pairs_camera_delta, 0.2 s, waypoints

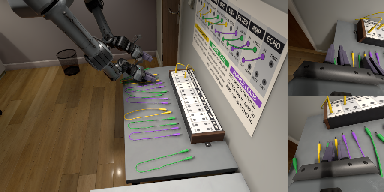R 56 -105 1248, 88 31 35, 8 63 -78, 16. L 38 -241 1329, 84 36 41, 12 62 -78, 16. Base. Camera 729, -5 -78 -63

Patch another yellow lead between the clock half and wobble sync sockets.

R: position x=+1 y=+3 z=+2 rotation rx=+0.1 ry=+0.0 rz=+0.0 | L: position x=+0 y=+0 z=+0
